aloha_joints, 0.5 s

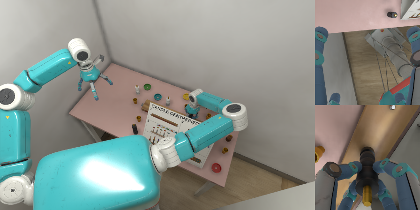R joints 46 97 -75 105 92 -57 -102, 341 -530 120, 0 1 -100, -52 85 1, 27, tips 0 -19 124, 19 0 124, 0 21 124, -21 0 124. L joints 117 23 -69 67 -66 104 -16, 419 -23 485, 0 0 -100, 0 -100 0, 126, tips 0 73 123, 73 0 123, 0 -73 123, -73 0 123. Torso joints 548. Base. Camera -189 -175 1177, 53 -13 -84, -24 -97 0
[2.041, 0.406, -1.210, 1.178, -1.150, 1.812, -0.286, 1.00, 0.000, 0.073, 0.123, 0.073, 0.000, 0.123, 0.000, -0.073, 0.123, -0.073, 0.000, 0.123, 0.802, 1.690, -1.316, 1.836, 1.613, -0.993, -1.787, 0.21, 0.000, -0.019, 0.124, 0.019, 0.000, 0.124, 0.000, 0.021, 0.124, -0.021, 0.000, 0.124, 0.548, 0.000, 0.000, 0.000]

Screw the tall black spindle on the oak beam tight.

[2.043, 0.405, -1.210, 1.174, -1.150, 1.814, -0.288, 1.00, 0.000, 0.073, 0.123, 0.073, 0.000, 0.123, 0.000, -0.073, 0.123, -0.073, 0.000, 0.123, 0.828, 1.691, -1.344, 1.841, 1.608, -0.989, -0.688, 0.07, 0.000, -0.001, 0.115, -0.005, 0.000, 0.110, 0.000, -0.007, 0.109, 0.006, 0.000, 0.109, 0.547, 0.000, 0.000, 0.000]
